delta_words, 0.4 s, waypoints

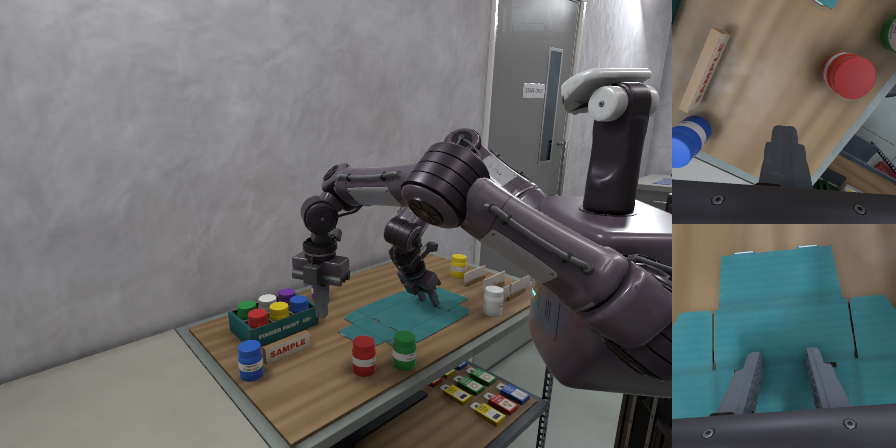R 262 528 1096, 42 84 34, 63 0 -78, 38. L -38 395 777, 0 100 0, 90 0 -44, 0. Base. Camera 553, -1 26 97, 100 2 0

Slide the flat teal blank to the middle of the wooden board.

R right 2 down 1 near 5 cw 1 open 15 L right 0 B500500500
